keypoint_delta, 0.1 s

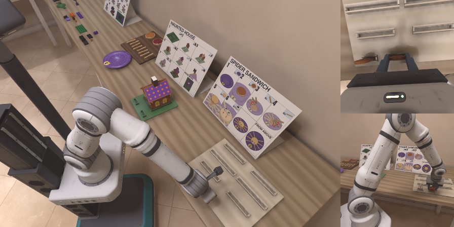R 105 878 291, 29 94 19, 56 0 -83, 45. Base. Camera 912, -4 78 62, 100 5 0

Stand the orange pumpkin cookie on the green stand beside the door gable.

R500493500505500493496500507 B500500500
